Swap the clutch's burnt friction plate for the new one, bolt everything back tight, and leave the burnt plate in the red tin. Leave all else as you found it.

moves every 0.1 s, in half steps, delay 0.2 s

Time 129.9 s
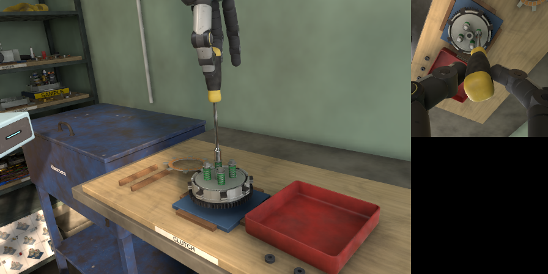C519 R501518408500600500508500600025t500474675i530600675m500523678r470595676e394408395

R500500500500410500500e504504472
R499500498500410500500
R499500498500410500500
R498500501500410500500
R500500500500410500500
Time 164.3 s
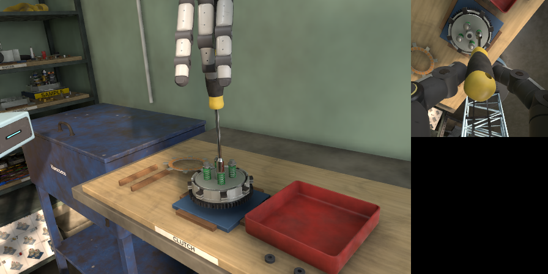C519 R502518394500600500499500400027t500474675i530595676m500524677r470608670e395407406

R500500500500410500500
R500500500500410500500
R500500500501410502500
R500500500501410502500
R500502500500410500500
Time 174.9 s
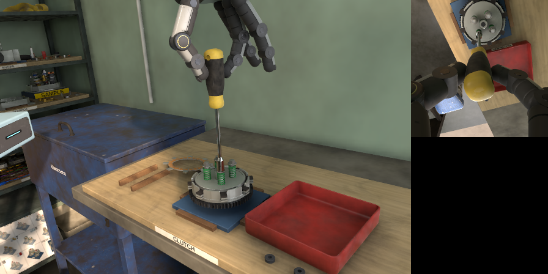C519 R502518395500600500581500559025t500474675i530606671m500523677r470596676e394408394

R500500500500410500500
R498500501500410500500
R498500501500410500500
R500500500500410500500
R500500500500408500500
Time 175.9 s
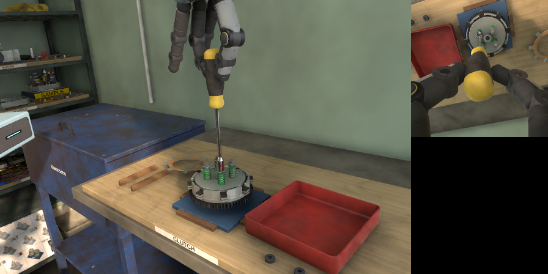C519 R502518395500600500436500577025t500474675i530606671m500523677r470596676e394409384

R500500500500436500500t500505499i500501500m500492498
R499500498500470500500t500499500m500500501r500501500
Rm500501500r500501500
Rt500499500i500500501
Ri500498502m500501499
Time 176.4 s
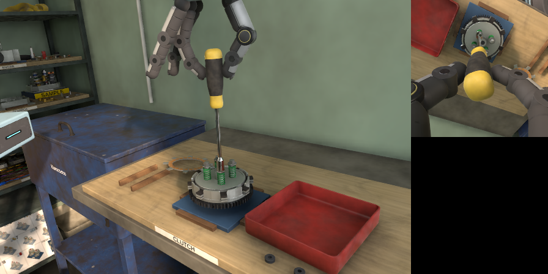C519 R502518394500600500405500532028t500473675i530606671m500524678r470596676e394410379

Rt500498500i500499501m500502500
Rt500495500m500504500
hold
Rt500497500i500507495m500504500r500509495
Ri500512492r500517491
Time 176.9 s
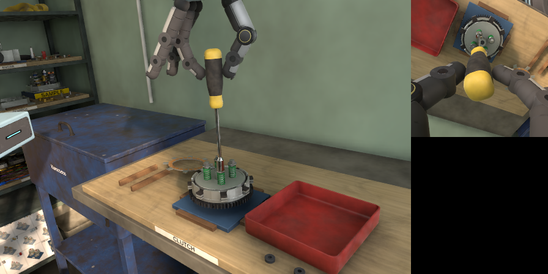C519 R502518394500600500406500533034t500470675i530605672m500527678r470596676e394410379

Rt500499500i500509494r500520488
Ri500513490r500517488
Rm500501500r500512491
Ri500509492r500508493
Ri500506495r500505496
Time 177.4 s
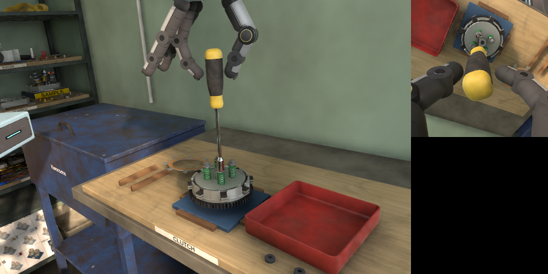C519 R502518394500600500406500533039t500467675i530617664m500530678r470617663e394410379

R500500500500526500500
R500500500500562500500
R502500501500584500500
R502498501500590500500
R500498500500592500500
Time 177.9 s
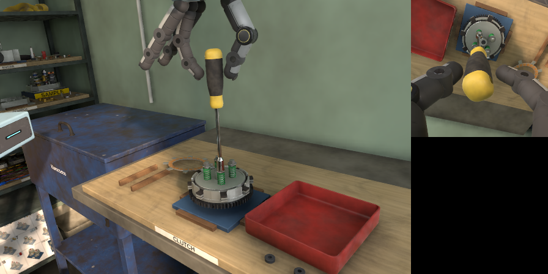C519 R502518394500600500419500558040t500467675i530625657m500531678r470625657e394410382

R500498500500590500500
R500500500500590500500
R502500499500590500500r500500499
R499500498500590500500
R499500498500590500500r500501499
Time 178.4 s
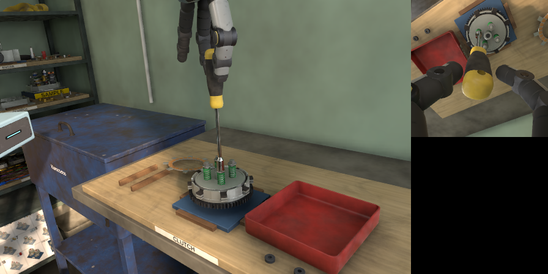C519 R502518395500600500487500599040t500467675i530625657m500531678r470624657e394409388

R500500500500590500500r500503497
R500500500500590500500r500503497
R500498500500590500500r500505496
R500500500500590500500r500503497
R502500499500590500500
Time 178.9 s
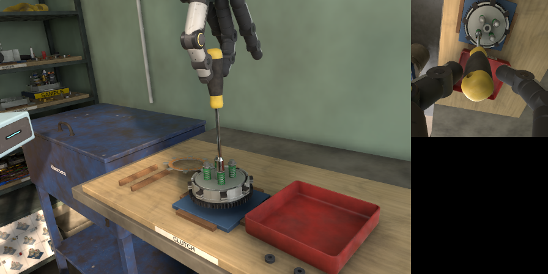C519 R502518394500600500564500577040t500467675i530625657m500531678r470620661e394408393

R500500500500590500500r500504496
R499500498500590500500r500503497
R499500498500590500500
R500500500500590500500
R500500500500590500500r500503497
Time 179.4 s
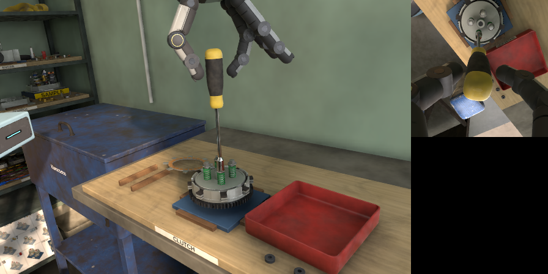C519 R502518394500600500600500506040t500467675i530625657m500531678r470620661e395408398

R499500498500590500500
R499500498500590500500r500503497
R499498498498590501500r500503497
R498498501498590501500r500506494
R500500500499590498500
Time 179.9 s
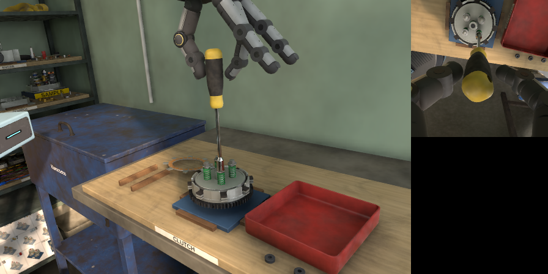C519 R502518394500600500573500431040t500467675i530625657m500531678r470618663e395408403

R500500500499590498500
R498500501500590500500
R498500501500590500500
R500500500500590500500
R500498500500590500500e501500510
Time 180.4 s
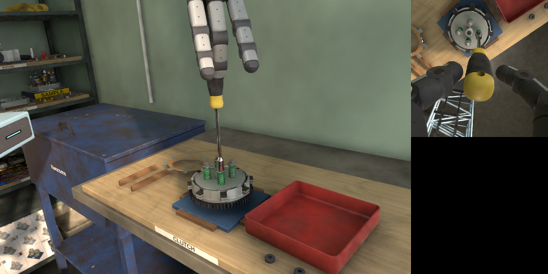C519 R502518394500600500499500400040t500467675i530625657m500531678r470619662e395407407

R500500500500590500500
R500500500500590500500
R499500502500590500500
R499500502500590500500t500501500m500499500
R499500498500590500500t500505500m500495500
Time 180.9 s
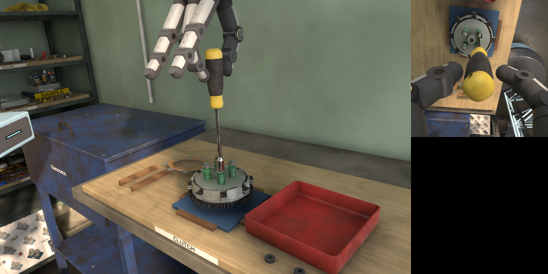C519 R502518394500600500427500432040t500467675i530625657m500531678r470619662e395408411

R500500500500588500500t500508500m500492500
R500500500500564500500t500501500m500499500
R500500500t500505499i500498501m500493498r500504496
R499498498500506500500t500501500i500500499m500499500r500506495
Rt500504501i500501499m500497501
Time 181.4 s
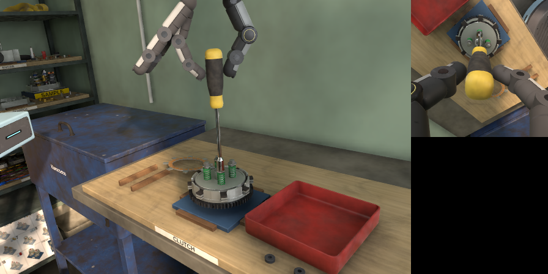C519 R502518394500600500400500495031t500472675i530624657m500526678r470619662e396408415

R500500500500498500500t500502500i500501499m500498500
R500500500500474500500t500507498i500497503m500488496r500499500
R500502500500438500500t500511495i500493506m500480492r500494505
R499500498500416500500t500512495i500492506m500480492r500493506
R500500500500410500500t500514495i500492506m500479492r500492506
